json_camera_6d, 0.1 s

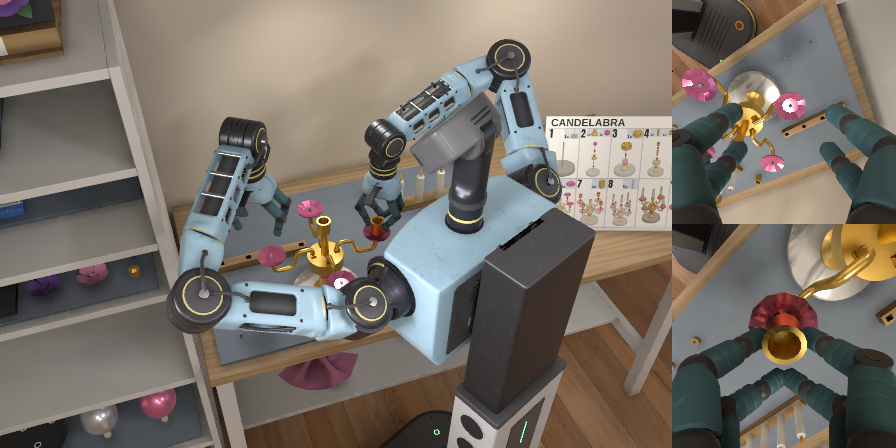R 101 -13 1584, -1 74 67, -92 -26 28, 22, tips 19 -19 131, 19 20 131, -19 5 126, -19 -5 126. L -151 -6 1375, 5 66 75, -97 -14 19, 65, tips 18 40 131, 19 -41 131, -19 -40 131, -19 40 131. Base. Camera 1285, -3 -73 -68
{"right": {"position": [0.101, -0.013, 1.584], "rotation": [-0.384, 0.620, -0.684, -0.923, -0.264, 0.279], "gripper": 0.022, "thumb": [0.019, -0.019, 0.131], "index": [0.019, 0.020, 0.131], "middle": [-0.019, 0.005, 0.126], "ring": [-0.019, -0.005, 0.126]}, "left": {"position": [-0.151, -0.006, 1.375], "rotation": [-0.230, 0.739, -0.633, -0.972, -0.138, 0.193], "gripper": 0.065, "thumb": [0.018, 0.040, 0.131], "index": [0.019, -0.041, 0.131], "middle": [-0.019, -0.040, 0.131], "ring": [-0.019, 0.040, 0.131]}, "base": [0.000, 0.000, 0.000]}

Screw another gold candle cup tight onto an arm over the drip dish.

{"right": {"position": [0.108, -0.007, 1.579], "rotation": [-0.830, 0.374, -0.413, -0.557, -0.560, 0.613], "gripper": 0.008, "thumb": [0.019, 0.006, 0.119], "index": [0.019, -0.020, 0.107], "middle": [-0.019, -0.016, 0.112], "ring": [-0.019, 0.016, 0.112]}, "left": {"position": [-0.151, -0.006, 1.375], "rotation": [-0.230, 0.739, -0.633, -0.972, -0.137, 0.193], "gripper": 0.065, "thumb": [0.019, 0.041, 0.131], "index": [0.019, -0.041, 0.131], "middle": [-0.019, -0.040, 0.131], "ring": [-0.019, 0.040, 0.131]}, "base": [0.000, 0.000, 0.000]}
